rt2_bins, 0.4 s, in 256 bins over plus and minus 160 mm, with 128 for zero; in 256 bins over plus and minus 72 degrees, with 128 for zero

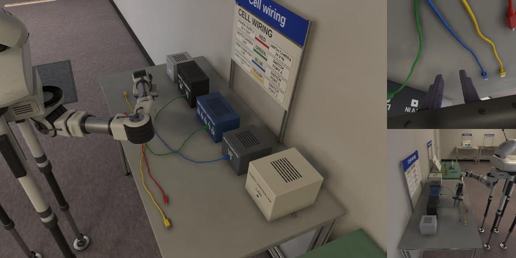R 667 227 73, 21 46 -86, -92 39 -1, 30. Base. Camera 376 -1055 999, 29 70 -66, 92 -38 0

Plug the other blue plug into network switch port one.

0 107 198 123 128 128 148 186 128 128 128
